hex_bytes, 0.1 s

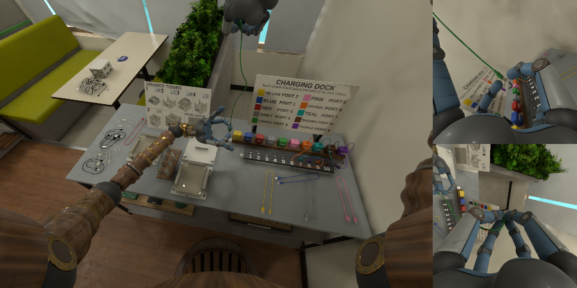R 69 193 570, -1 70 71, 72 -49 49, 11, tips 0 -19 179, 12 0 180, 0 12 180, -16 -1 179. L 68 607 504, 96 -19 -21, -21 4 -98, 20, tips 0 19 163, 146 0 157, 0 -21 163, -146 0 158. Base. Head 0 54. Camera 886, 0 81 58, 100 0 0

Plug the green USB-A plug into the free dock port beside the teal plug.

8047FD802800800800FF9800800800800800800800800800800800800800800800800800800F108007ED800800800800800811800800800800800800800800800
